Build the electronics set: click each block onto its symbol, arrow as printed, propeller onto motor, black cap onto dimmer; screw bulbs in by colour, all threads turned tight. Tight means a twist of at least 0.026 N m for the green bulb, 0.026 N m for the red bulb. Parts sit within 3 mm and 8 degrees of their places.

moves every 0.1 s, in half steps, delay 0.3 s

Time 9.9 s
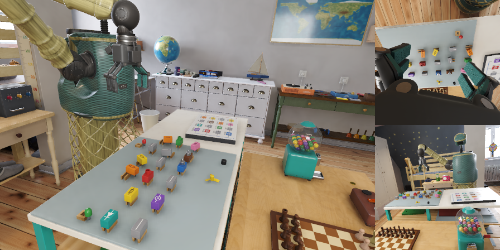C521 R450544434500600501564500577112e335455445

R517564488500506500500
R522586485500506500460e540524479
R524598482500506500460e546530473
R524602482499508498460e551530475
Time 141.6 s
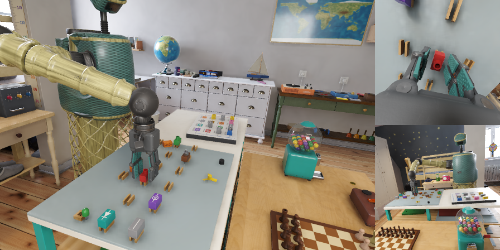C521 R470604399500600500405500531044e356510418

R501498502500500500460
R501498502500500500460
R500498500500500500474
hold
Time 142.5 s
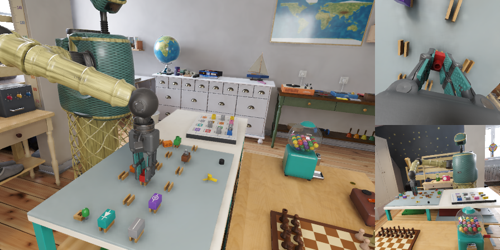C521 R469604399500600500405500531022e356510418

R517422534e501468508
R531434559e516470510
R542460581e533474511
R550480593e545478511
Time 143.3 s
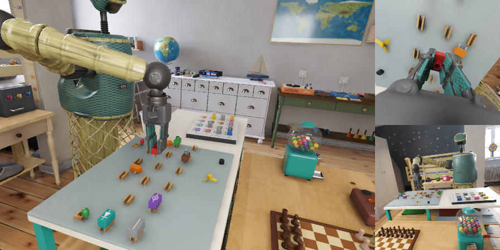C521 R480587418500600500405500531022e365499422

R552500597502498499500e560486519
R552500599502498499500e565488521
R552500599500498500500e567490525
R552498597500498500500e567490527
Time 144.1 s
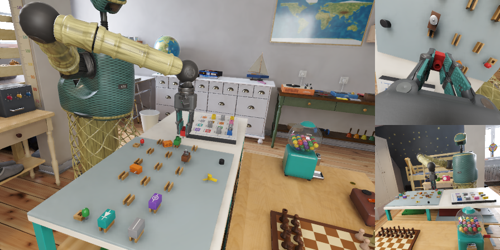C521 R503587460500600500404500528022e394493432

R551500595499498498500e570494541
R549500596500498500500e571496545
R552500597502498499500e572498549
R551504595e571502551
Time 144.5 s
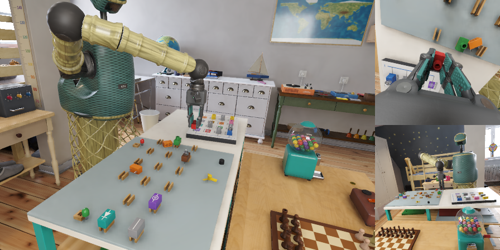C521 R514587481500600499404500527022e410492440

R548510592500498500500e566506550
R541522577e560514544
R532530561499498498500e549518535
R520530536
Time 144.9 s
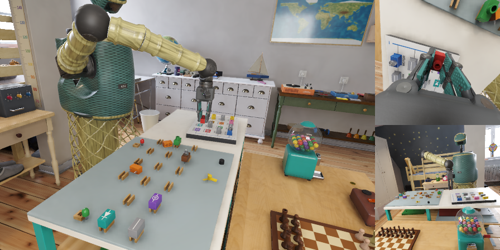C521 R524587499500600500403500526022e422492448

R507524517
R501512504
hold
hold
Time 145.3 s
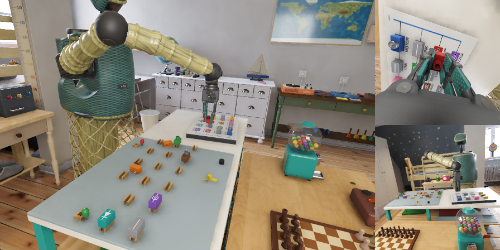C521 R531593513500600499403500524022e433495457

hold
R500500500
R499502496
R496502495
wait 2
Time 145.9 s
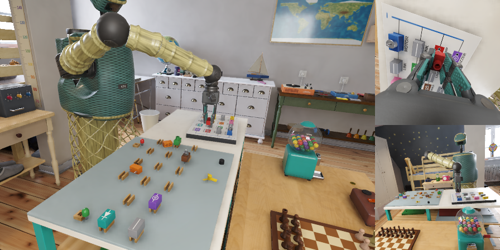C521 R531595513500600499403500524022e433496456

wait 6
R501498502
hold
hold
R501500502
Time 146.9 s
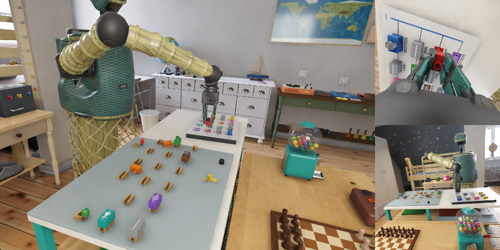C521 R531595512500600499403500524022e433496456

hold
R501502502
R503510501503500501500
R502520499
R499526498502500499500
R500526500
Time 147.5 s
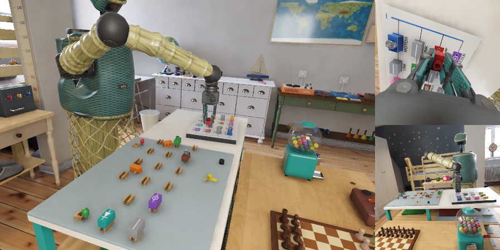C521 R531595513500600499403500524022e433496456

R500522500e503518495
R501522502
R500530500
R500538500
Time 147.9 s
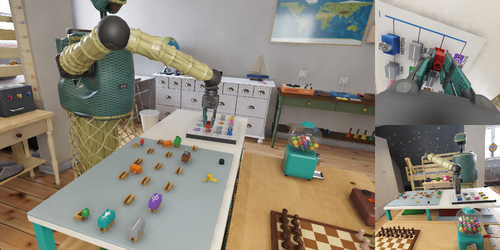C521 R531600513500600501403500524022e434500456

R500538500
R501548502
R501550502
R501548502
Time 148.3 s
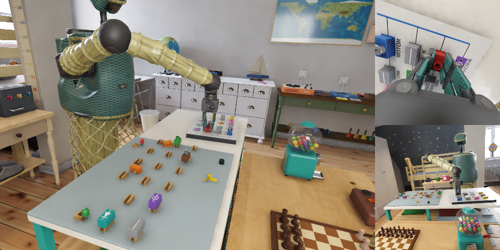C521 R531604513500600500403500524022e435501456

R501532502e502522493
R501516502
R501512502
hold
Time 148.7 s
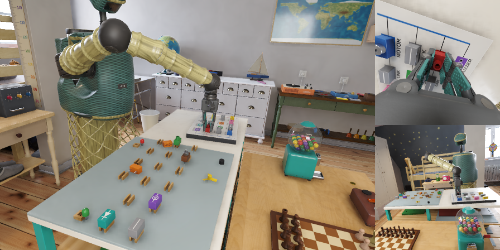C521 R531604513500600500403500524022e435501456

hold
R500502500
R500496500
hold
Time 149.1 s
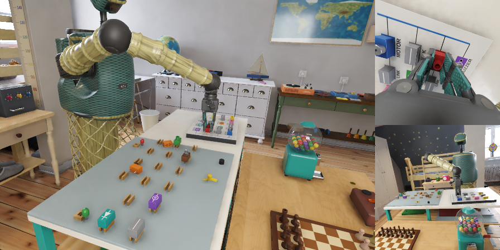C521 R531604513500600501403500524022e435501456

hold
hold
R500496500500500500516
hold
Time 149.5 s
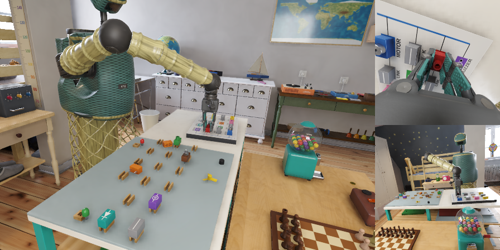C521 R531604513500600501403500524022e435501456

hold
hold
hold
R501502502
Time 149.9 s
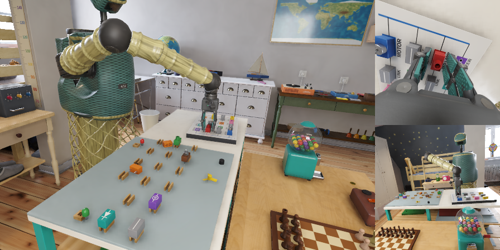C521 R531603513500600501403500525038e435500456

hold
hold
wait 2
R500482500
R497464497
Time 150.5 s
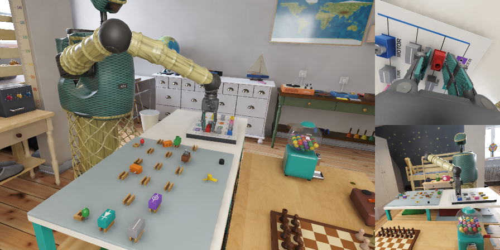C521 R531604513500600501403500524038e435501456

R482450476496500501500e472474486
R464448453492502502522e457466476
R449464432487504504500e453458477
R442482424479504507500e458454486
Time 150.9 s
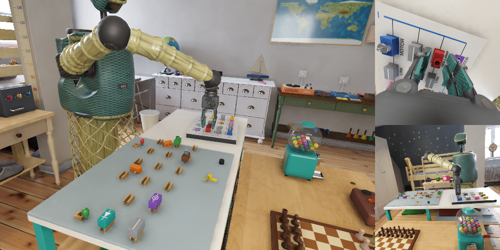C521 R531599512500600500403500524038e434498456

R441494420473504508500e464458493
R441498418471506509500e470460497
R437500415471508509500e472462498
R437500415471508509500e475464502
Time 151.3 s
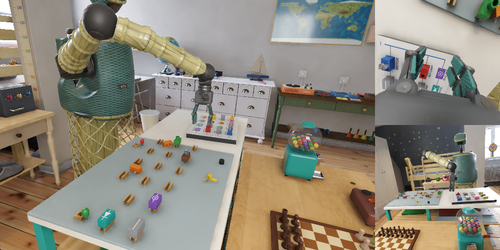C521 R520592497497599488404500527060e424490452

R440500416469506510500e478468503
R440498416470506512500e480470504
R438500417470506512500e483472505
R439498419470508512500e485474505
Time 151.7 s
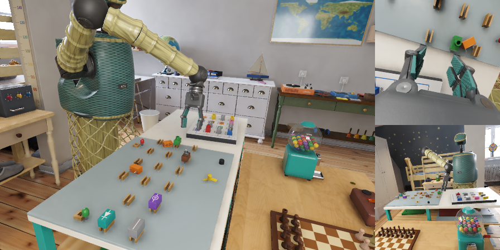C521 R506592479490594468405500531060e417482450

R439498419470508512500e487478504
R441498418470506512500e489480506
R440500416470506512500e491484505
R439500419472506511500e494486506
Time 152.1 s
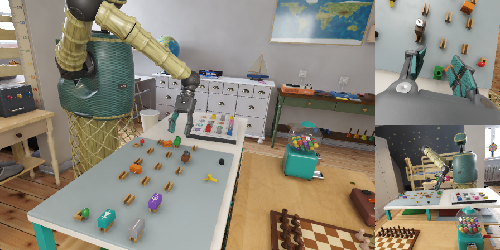C521 R491592459480583448407500536060e412475451

R439498419473506513500e495490504
R439498419471508513500e499494503
R441500418471508513500e501498502
R441502418471506513500e503502501
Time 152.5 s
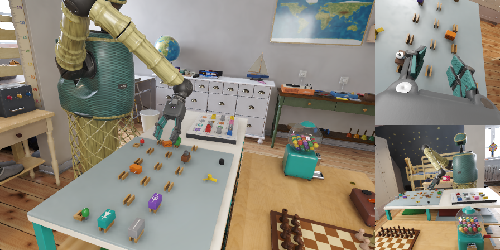C521 R478591441471569433408500540060e409471451

R445506425473506513500e509506501
R452510435476506512500e513510500
R468514458483504507500e515514500
R483516478489502506500e517516501
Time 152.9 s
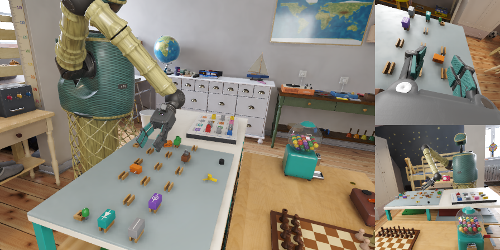C521 R465592424462551423410500545060e409472451

R493512492
R499504498
hold
hold
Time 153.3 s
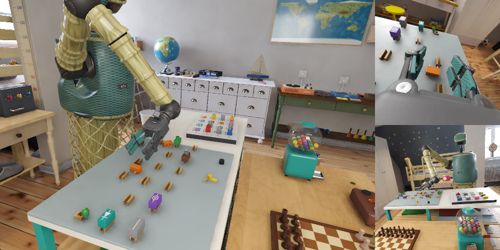C521 R460595418458543420411500546060e411474451

hold
hold
R503500501
hold
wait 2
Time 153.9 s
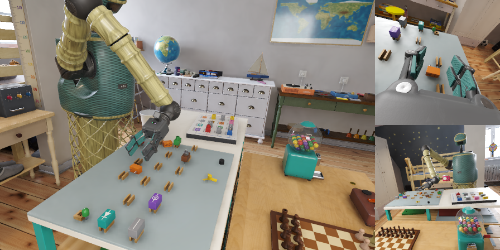C521 R460595418458542420411500546060e412475451

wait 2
R497508499498500501500
R495518497498500501492
R495526497
R497530497501500502500e510524493
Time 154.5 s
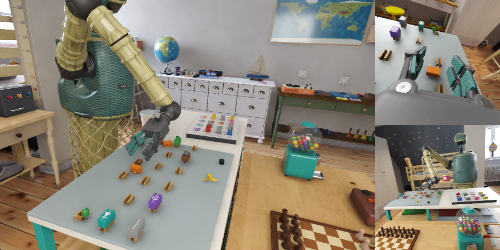C521 R461595418458542420411500546060e412475451

R497530499e510524493
R500524500e511520496
R501516502e508514498
R501510502
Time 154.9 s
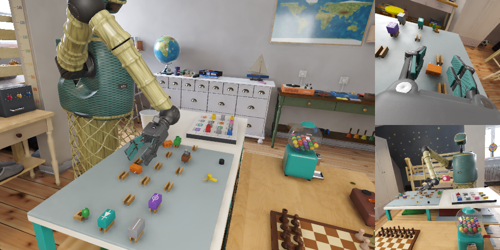C521 R460601417458542420411500546060e415480450

hold
R500502500
R500500500500500500475
hold
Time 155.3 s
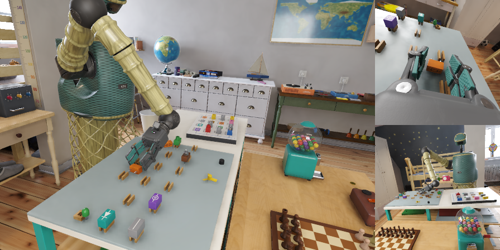C521 R460604417458542420411499546052e416482450

hold
hold
hold
hold
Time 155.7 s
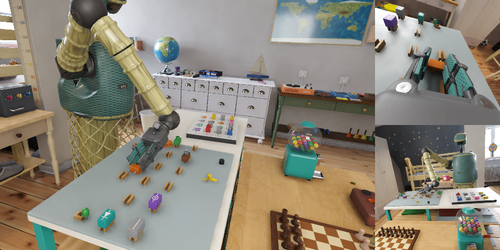C521 R460605417458542420411499546038e416482450

R499482503
R501462502
R505438509502502499500e478460509
R511424522504504499500e472452511
R526430542507508496500e482460516
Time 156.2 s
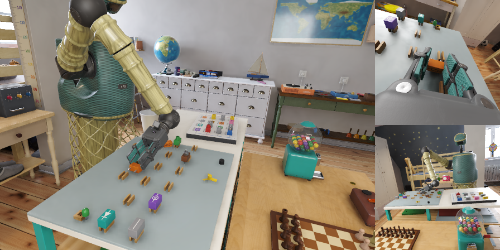C521 R460602417458542419411500546038e416480450

R538448561512514492500e497474518
R549472575516518491500e510494512
R553488580521522487500e516506505
R553500582522524485500e518514503
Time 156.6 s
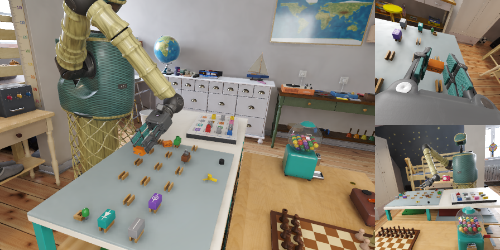C521 R465587426455548425414500551038e411470454

R554502584524524482500e517516501
R554504584523524480500e516518499
R556504585521526479500e516520499
R556504585521526479500e516520499
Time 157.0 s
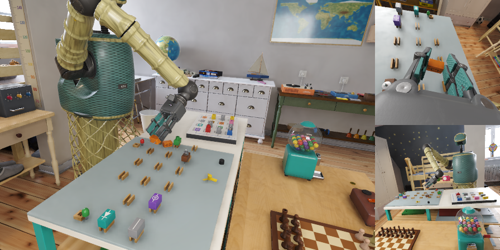C521 R475585441450561439423500563038e414471455

R556504583521524479500e514518498
R554502584520524477500e512516498
R554504584519526475500e510514499
R556504583517526474500e511514501
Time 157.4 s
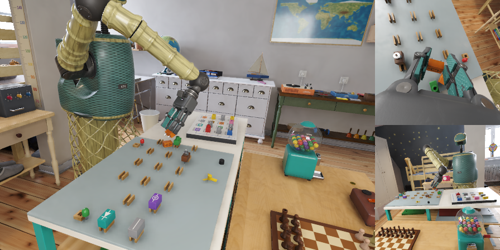C521 R487586459451577459436500576038e417475455

R556504583515526474500e511512501
R556502585514526472500e511510503
R556502583514526472500e509506503
R554502584512524471500e511504507
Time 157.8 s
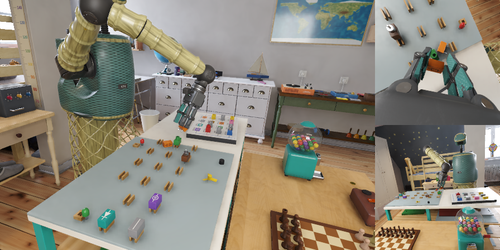C521 R500586479462590479453500588038e421478456

R556502583512524471500e511502509
R556502583510524472500e514500512
R556502583509526470500e516496518
R556502583507526468500e518490524
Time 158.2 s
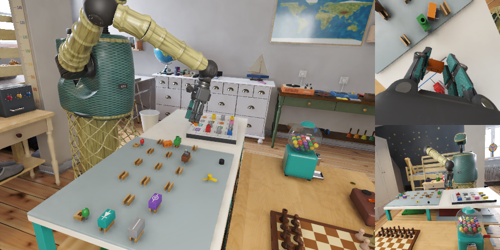C521 R511586495476597491468500595038e423479457

R558502582505524469500e522488531
R558502582505524469500e525482540
R556502583503526470500e528476550
R556500583501526470500e533468563
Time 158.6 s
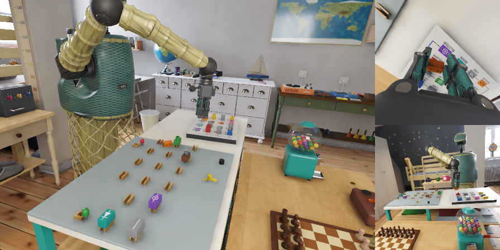C521 R525586515499600499488500599038e429477464

R556504583500524468500e535464577
R555512581499524469500e539464590
R552524578497522471500e545468603
R543540562497520476500e545478603
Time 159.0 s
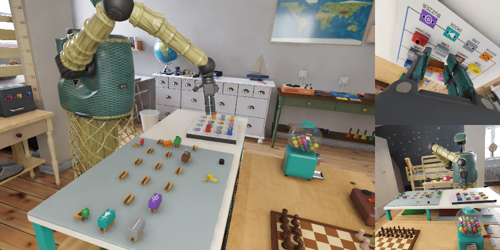C521 R535586530518598499505500600038e434473473

R531552545496516480500e540490592
R515544522498510486500
R505530509499506490500
R501516502
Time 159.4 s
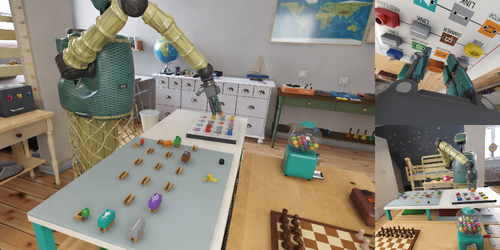C521 R546592545535593492521500598038e443466493

hold
hold
hold
hold
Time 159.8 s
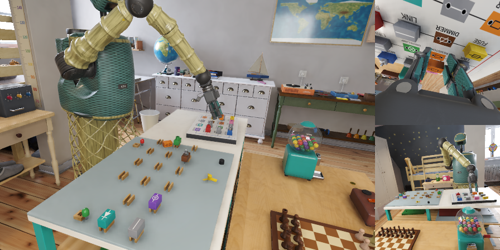C521 R547598547541591490524500597038e448466504

hold
R499500498
hold
R499500498
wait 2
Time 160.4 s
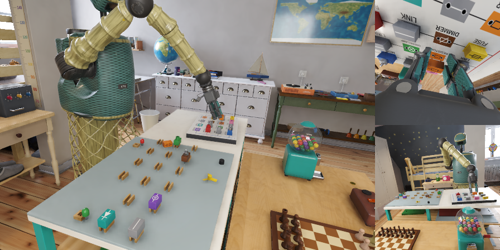C521 R547598547541591490524500597038e448466503

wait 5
R501498502
hold
hold
hold
R503508501
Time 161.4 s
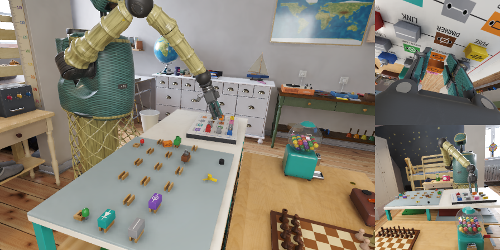C521 R547598547541591490524500597038e448466503

R505516503502500499500
R505518503
R503512501
R498508501
R498506501
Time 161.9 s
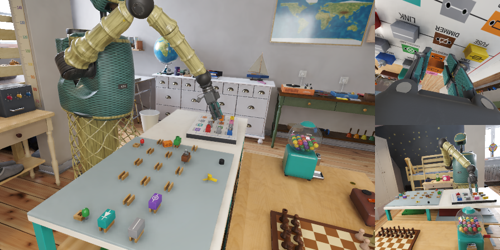C521 R547600547541591490524499597038e449467504

R500506500
R500504500
hold
hold
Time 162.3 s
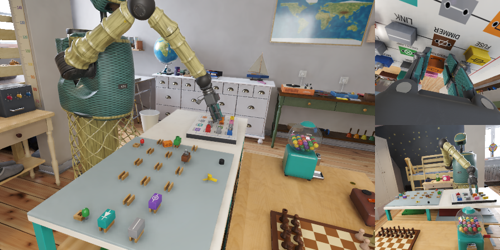C521 R548602547541591491524499597038e449468505

hold
hold
hold
R501500502500500500514
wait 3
